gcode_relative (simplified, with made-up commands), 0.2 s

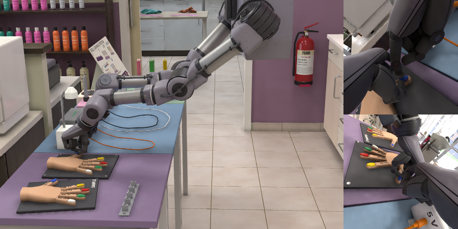R 639 -14 46, -1 13 -99, 64 76 9, 0, tips 27 83 88, 26 110 121, 5 40 64, -11 38 59, -27 36 55. L 683 52 25, 1 -2 -100, -88 47 -2, 2, tips 15 -34 109, 22 -56 110, 5 -45 63, -12 -43 56, -28 -40 51. Base. Camera 346 1871 739, -1 -95 -30, -100 2 -2

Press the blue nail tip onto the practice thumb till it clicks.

T1 G91 G1 X1.3 Y0.6 Z-4.1
T2 G91 G1 X0.0 Y0.0 Z0.0 A0.0 B0.0 C0.0 S0.5
